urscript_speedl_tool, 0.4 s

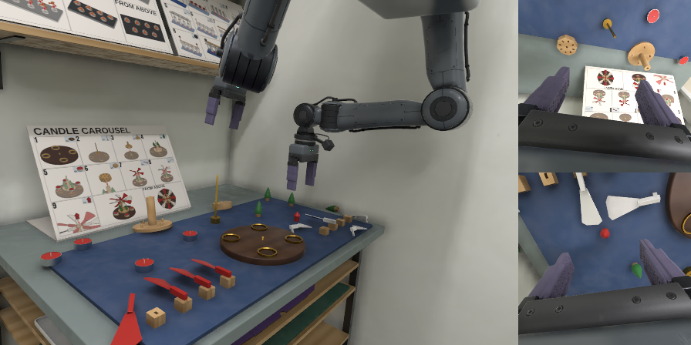R 145 223 1009, 0 100 0, -63 0 -78, 94. L -103 53 990, -18 98 -3, -60 -13 -79, 94. Base. Camera 1203, 1 19 98, 100 -7 0

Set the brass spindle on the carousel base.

speedl(in_tool([0.000, 0.000, 0.000, 0.00, 0.00, 0.00]), a=5) # right
rq_move(0) # right
speedl(in_tool([-0.060, 0.008, 0.102, -0.07, -0.22, 0.00]), a=5) # left
rq_move(0) # left
set_base([0.000, 0.000, 0.000])
